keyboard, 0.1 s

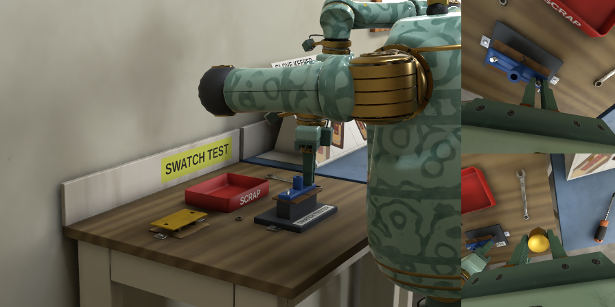R 247 325 1798, -1 100 0, 56 1 83, 37. L 174 450 1587, 0 100 0, 27 0 96, 12. Base. Camera 1387, 0 24 97, 100 -1 0

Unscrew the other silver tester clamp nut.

R> x5 L> q12 x12
